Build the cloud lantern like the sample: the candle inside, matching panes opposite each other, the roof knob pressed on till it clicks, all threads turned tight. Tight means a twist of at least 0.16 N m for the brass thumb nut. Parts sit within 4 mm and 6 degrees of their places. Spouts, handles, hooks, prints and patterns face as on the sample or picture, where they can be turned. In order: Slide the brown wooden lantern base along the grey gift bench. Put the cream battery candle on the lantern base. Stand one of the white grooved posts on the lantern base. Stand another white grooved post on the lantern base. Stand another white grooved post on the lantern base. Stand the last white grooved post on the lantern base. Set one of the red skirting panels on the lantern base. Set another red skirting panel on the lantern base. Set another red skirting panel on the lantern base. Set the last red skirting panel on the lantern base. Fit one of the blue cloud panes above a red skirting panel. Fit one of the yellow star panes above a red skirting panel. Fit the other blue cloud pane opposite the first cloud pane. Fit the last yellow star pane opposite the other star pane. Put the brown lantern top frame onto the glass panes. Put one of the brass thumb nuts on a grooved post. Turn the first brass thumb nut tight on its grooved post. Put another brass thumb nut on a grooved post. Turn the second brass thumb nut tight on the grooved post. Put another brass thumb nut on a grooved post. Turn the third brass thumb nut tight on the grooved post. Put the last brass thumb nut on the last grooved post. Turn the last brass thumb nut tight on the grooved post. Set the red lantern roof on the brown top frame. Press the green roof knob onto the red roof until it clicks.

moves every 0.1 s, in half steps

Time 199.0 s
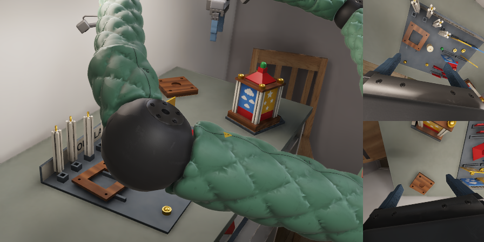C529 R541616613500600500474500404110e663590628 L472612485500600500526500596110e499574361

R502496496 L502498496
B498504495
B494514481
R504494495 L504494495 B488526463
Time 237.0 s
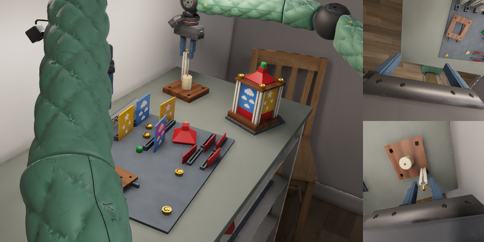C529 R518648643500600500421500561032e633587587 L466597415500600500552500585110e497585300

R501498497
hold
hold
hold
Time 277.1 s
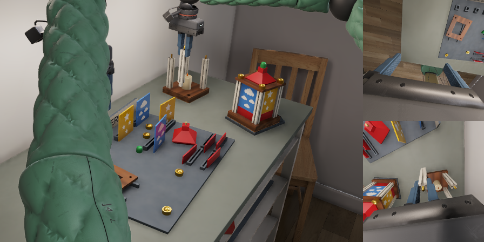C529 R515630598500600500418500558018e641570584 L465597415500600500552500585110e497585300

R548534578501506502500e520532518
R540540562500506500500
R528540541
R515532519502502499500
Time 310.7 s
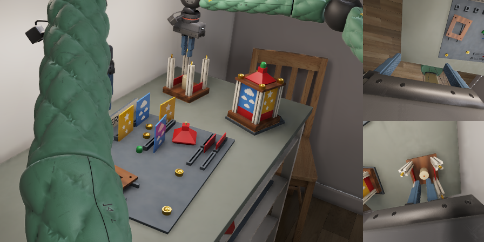C529 R518639622500600501419499558015e642578587 L466597415500600500552500585110e497585300

R553466414497496499500
R545480406500496500500
R538492399500496500500
R531500397499496498500e517494500
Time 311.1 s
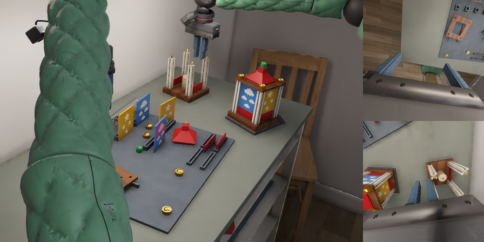C529 R528634602499600501417499556015e656575589 L466597415500600500552500585110e497585300

R523508395499496498500e503494498
R518514394497496499500e496496498
R513520395497496499500e489498498
R510524397500496500500e479498497
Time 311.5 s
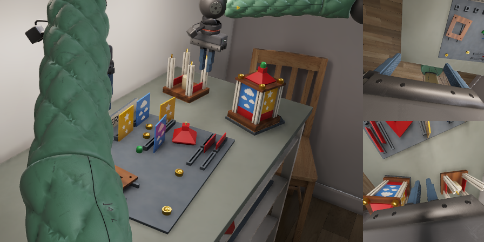C529 R532637579500600500415500553015e659573588 L466597415500600500552500585110e497585300

R507526396500494500500e473500496
R505530397e468500495
R505534400497496499500e462500494
R506536402497496499500e459500494
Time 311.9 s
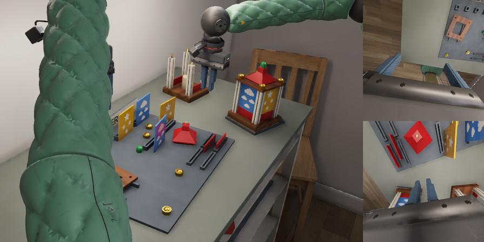C529 R533644556500600501413500550015e655571587 L465597415500600500552500585110e497585300

R507540403498496501500e457504493
R510544404500496500500e454506493
R513552409500496500500e452508494
R514558418498496501500e452512494
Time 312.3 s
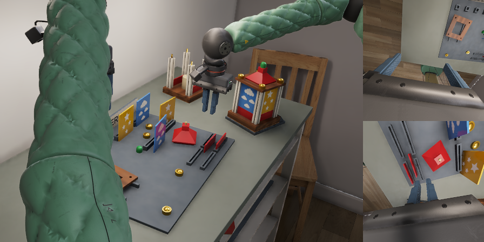C529 R535654536500600501412500548015e648571586 L465597415500600500552500585110e497585300

R513560438498496501500
R511556459
R507538481
R506524494500498500500
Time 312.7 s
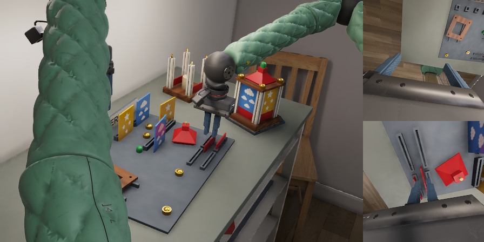C529 R537666526500600500411500546015e642574586 L465597415500600500552500585110e497585300

R504510499
hold
hold
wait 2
R502498503
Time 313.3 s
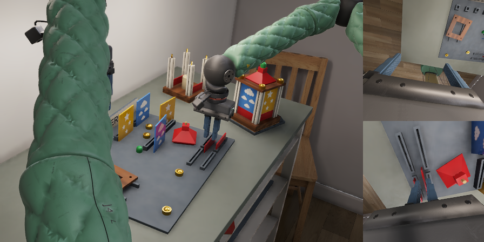C529 R537668525500600501411500545015e642575586 L465597414500600500552500585110e497585300

hold
R501498502
hold
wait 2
R503502501
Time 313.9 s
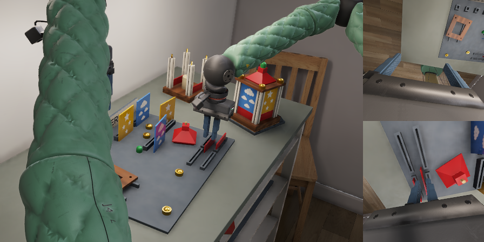C529 R537668526500600501411500545015e642575586 L465597415500600500552500585110e497585300

R503508501
R503518501
R503524501e483512500
R503520501e486510500
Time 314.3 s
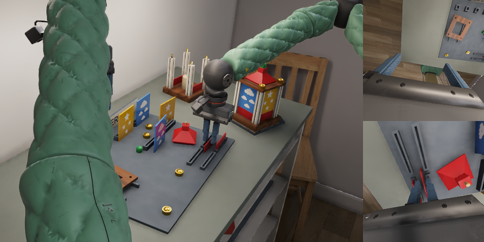C529 R537672526500600501411500545015e641577586 L465597415500600500552500585110e497585300

R503510501e487508499
hold
hold
R503498501500500500485
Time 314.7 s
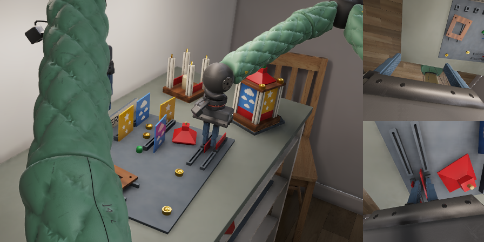C529 R537674526500600501411500545015e640577586 L465597415500600500552500585110e497586300

hold
hold
hold
hold
hold
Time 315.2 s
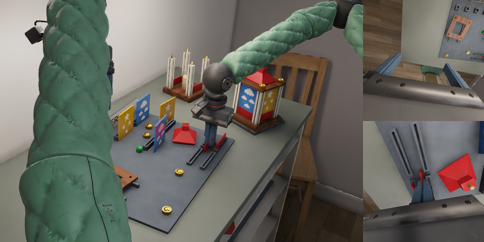C529 R537674526500600501411500545002e640577586 L465597415500600500552500585110e497586300

R503486501
R501474502498502501500
R500458510500508500500
R497446521500516500500
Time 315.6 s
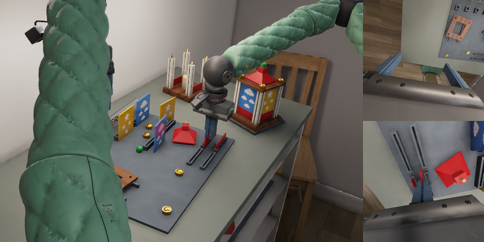C529 R536667527500600500413500549002e642575586 L465597415500600500552500585110e497586300

R493440536502526499500e509480496
R490442550502534499500e507478493
R487446559502538499500e507484496
R484450566502538499500e503492498
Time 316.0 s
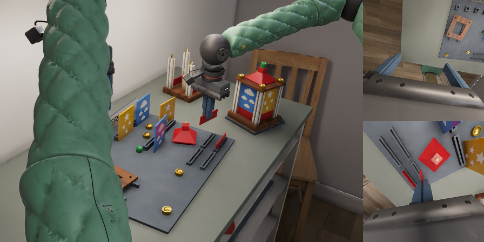C529 R533655539501600501428500570002e646570585 L465597414500600500552500585110e497586300

R484456569502538499500e501492497
R483458572502538499500e497490495
R483458572502538499500e491492494
R483462572502538499500e487494495
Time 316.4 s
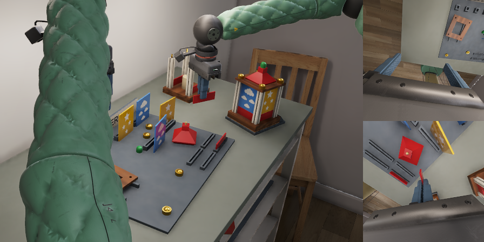C529 R529647554503600501451500587002e649568585 L465597415500600500552500585110e497585300

R485464571502536499500e484496494
R483464574502538499500e481496493
R483466574502538499500e478496493
R483466572502536499500
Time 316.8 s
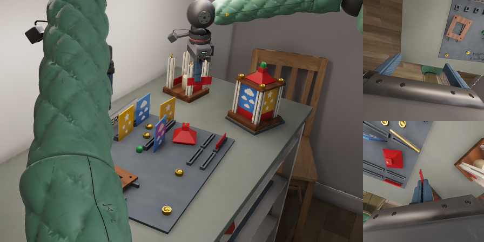C529 R525640570504600500478501598002e648566583 L465597415500600500552500585110e497585300

R483468574502536499500
R483470574501538497500
R482472573501538497500e464522500
R481472576502538499500e462530504
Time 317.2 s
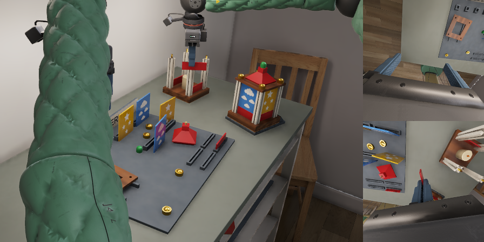C529 R520633587506600499507500600002e644566583 L465597415500600500552500585110e497585300

R484476576502538499500
R483476574502536499500
R482476577502538499500
R481482576499538498500
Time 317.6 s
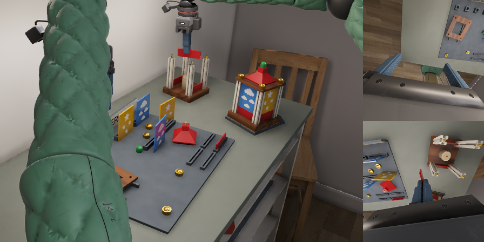C529 R516629604507600497535500594002e639568582 L466597415500600500552500585110e497585300

R481492576499538498500
R482500570502536499500
R488514557502530499500
R493524539500522500500
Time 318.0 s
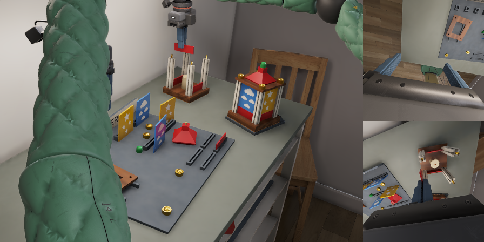C529 R512631618507600495557500582002e630572581 L465597415500600500552500585110e497585300

R497524521500514500500
R502520506
hold
hold
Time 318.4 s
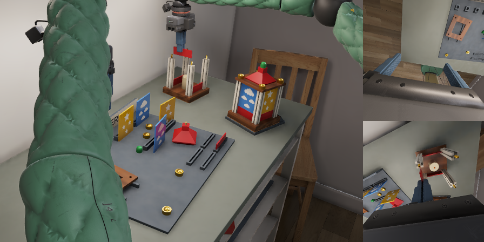C529 R511635619507600495561500579002e629574581 L466597415500600500552500585110e497585300

R502498499
hold
R502498499500502500500
hold
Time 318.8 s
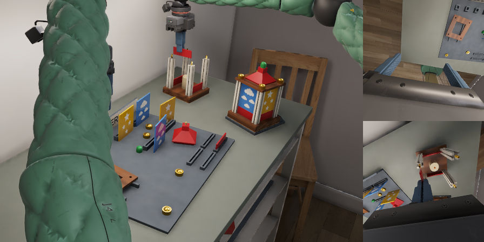C529 R511635619507600494561500579002e628574581 L465597415500600500552500585110e497585300

R504500499
R503504498e476508492
R502508499
R500508500
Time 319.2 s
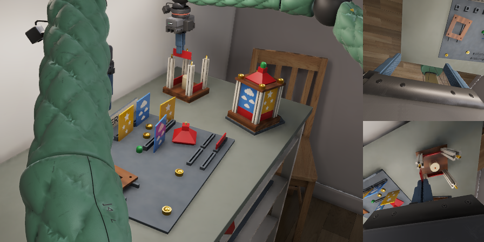C529 R511637619507600494561500579002e628574581 L466597415500600500552500585110e497585300

R503508501500502500500
R503508498
R504508499
R504508499
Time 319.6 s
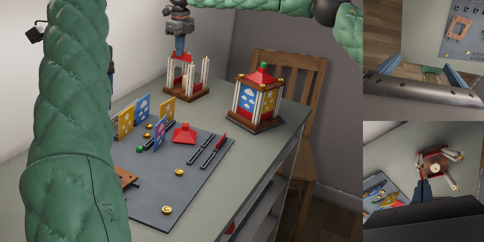C529 R511639619507600494562500578002e628575581 L465597415500600500552500585110e497585300

R503506501
R498504501
R498504501501500502500
R503506501
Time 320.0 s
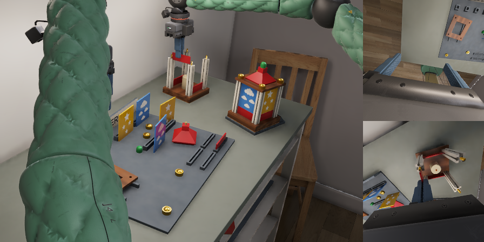C529 R510641619507600495562500578002e628576581 L465597415500600500552500585110e497585300

R504506499502500503500
R504506499504500507500
R505506497506500508500e501522509
R505508497504500507500e500530510
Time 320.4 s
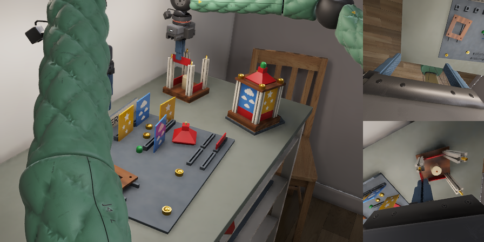C529 R511643619502600498562500578002e631577583 L466597415500600500552500585110e497585300

R504508499504500507500e497528509
hold
R503498501
hold
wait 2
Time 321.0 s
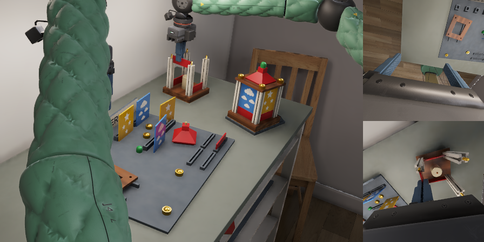C529 R511644619500600500562500578002e634579585 L466597415500600500552500585110e497585300

hold
R503498498
hold
R504496499
R504496499
hold
R502498499
R502504499
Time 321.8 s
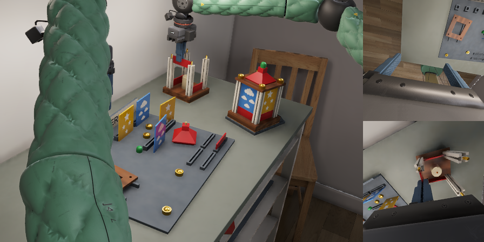C529 R511644619500600500562500578002e634579585 L466597415500600500552500585110e497585300

R502514499
R504530499
R504544499
R503552501
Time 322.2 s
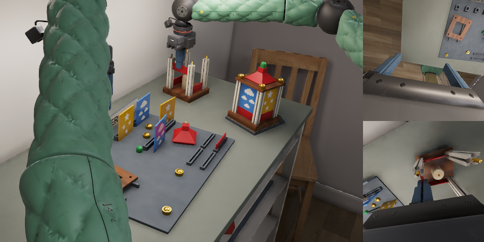C529 R511652619500600499562500578002e634582586 L466597415500600500552500585110e497585300

R503556501
R503558501501498502500
R504556499
R503544498
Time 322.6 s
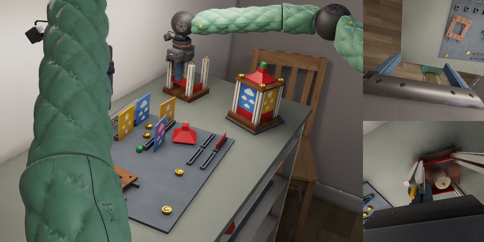C529 R511665619500600500561500579002e634588588 L465597415500600500552500585110e497585300

R503534501e473520496
R503522501
R502512499
R502506499
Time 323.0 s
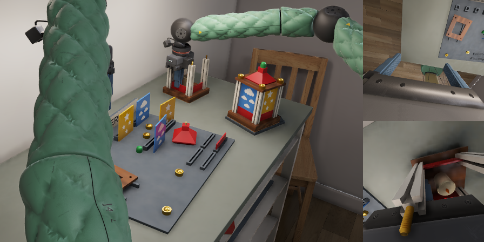C529 R511670619500600500561500579002e633589588 L466597415500600500552500585110e497585300

hold
R502500499500500500500
hold
R503498501500500500513
hold
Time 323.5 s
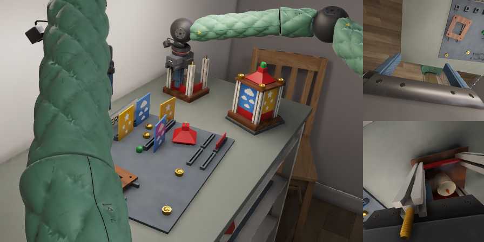C529 R511670619500600500561500579011e633590588 L465597415500600500552500585110e497585300

R502498499
hold
hold
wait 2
R504488499
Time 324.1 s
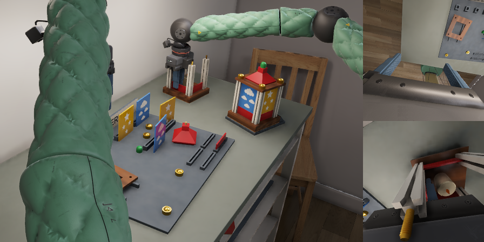C529 R511670619500600500561500579015e633590588 L466597415500600500552500585110e497585300

R503474498
R501450497500504500500
R500428493500508500500
R498414479500516500500
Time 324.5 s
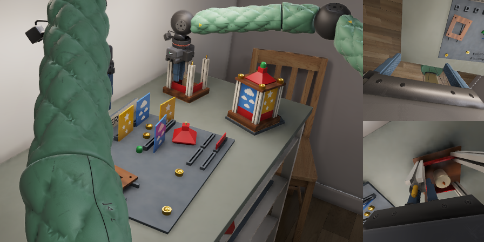C529 R511661618500600500564500577015e634586587 L466597415500600500552500585110e497585300

R496410462500524500507
R496422440500530500500e484458480
R497438420500534500500
R502454407500536500500
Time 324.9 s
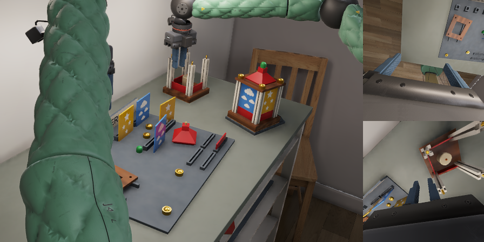C529 R510644606500600500579500562022e635575584 L466597415500600500552500585110e497586300

R512470400500538500500
R526486400500538500500
R538494402500536500500
R547502405499536498500
